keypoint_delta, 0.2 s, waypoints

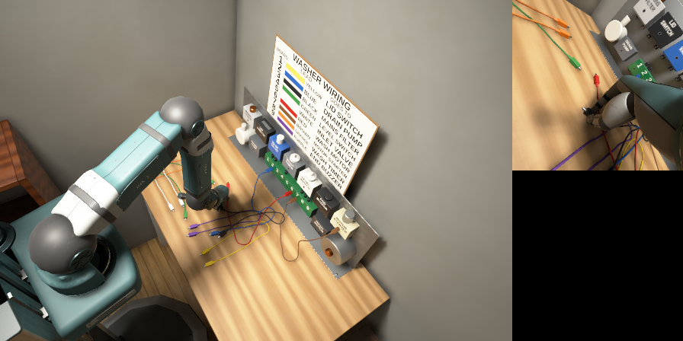R -57 1116 656, 6 100 -3, 52 0 85, 2, tips 15 34 125, 16 56 126, 7 45 65. Base. Camera 1134, 6 80 59, 100 -7 0

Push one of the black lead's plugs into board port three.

R509500495482500518481500508t501506499i501494498m500499501 B500500500
